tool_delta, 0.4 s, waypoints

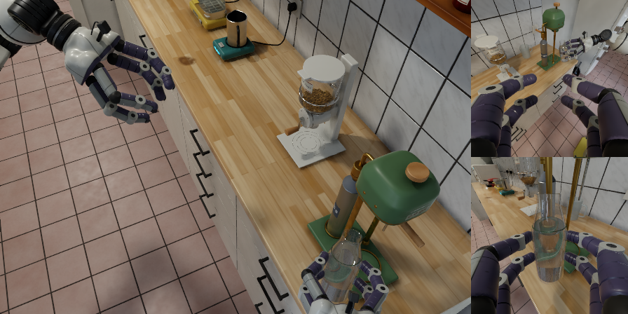R 261 962 403, 23 40 89, 97 0 -25, 73, tips 29 -49 235, 29 50 234, -29 50 234, -29 -49 234. L -212 682 745, 78 56 -30, -36 0 -93, 60, tips 30 43 234, 29 -43 235, -29 -43 234, -29 43 234. Camera 1116, -1 78 63, 100 1 0

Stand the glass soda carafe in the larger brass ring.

R485566455498492500485t500524494i500467491m500467491r500533491 L500500499500500500501t500500500i500500500m500500500r500500500
